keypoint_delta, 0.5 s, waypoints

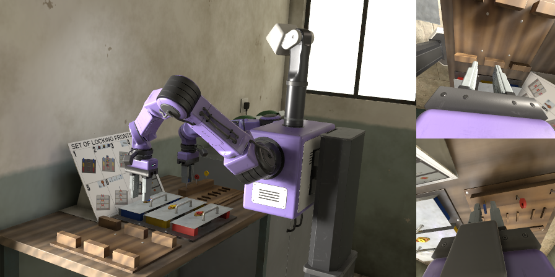R -53 602 2179, 0 100 0, 52 0 86, 22. L -185 509 1627, 0 100 0, -85 0 52, 36. Base. Camera 667, 1 19 98, 100 -6 0

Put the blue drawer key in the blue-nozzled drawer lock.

R499503499501499499500499500 L500500500499500499500500500 B500500499
